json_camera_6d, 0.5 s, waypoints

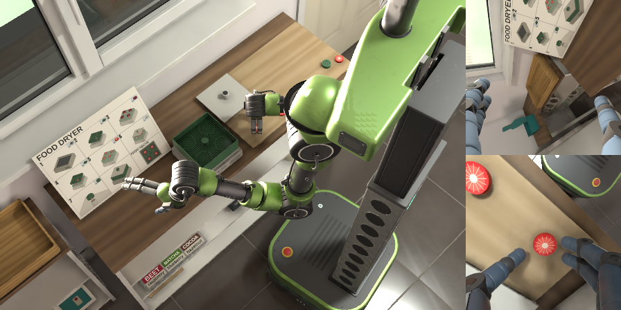R 91 -120 2024, 5 49 87, -3 87 -49, 44, tips 0 -31 145, 12 30 147, -12 30 147. L -265 128 1596, -79 11 60, 53 61 59, 126, tips 0 75 145, 12 -74 147, -12 -74 147. Camera 1763, -5 -49 -87
{"right": {"position": [0.091, -0.120, 2.024], "rotation": [0.998, 0.005, -0.056, -0.031, 0.873, -0.486], "gripper": 0.044, "thumb": [0.000, -0.031, 0.145], "index": [0.012, 0.030, 0.147], "middle": [-0.012, 0.030, 0.147]}, "left": {"position": [-0.265, 0.128, 1.596], "rotation": [0.306, -0.785, 0.539, 0.531, 0.611, 0.587], "gripper": 0.126, "thumb": [0.000, 0.075, 0.145], "index": [0.012, -0.074, 0.147], "middle": [-0.012, -0.074, 0.147]}}

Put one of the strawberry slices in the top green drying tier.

{"right": {"position": [0.091, -0.110, 2.041], "rotation": [0.998, 0.004, -0.056, -0.031, 0.874, -0.486], "gripper": 0.038, "thumb": [0.000, -0.027, 0.145], "index": [0.012, 0.025, 0.147], "middle": [-0.012, 0.025, 0.147]}, "left": {"position": [-0.264, 0.128, 1.596], "rotation": [0.306, -0.785, 0.539, 0.531, 0.611, 0.588], "gripper": 0.126, "thumb": [0.000, 0.075, 0.145], "index": [0.012, -0.074, 0.147], "middle": [-0.012, -0.074, 0.147]}}
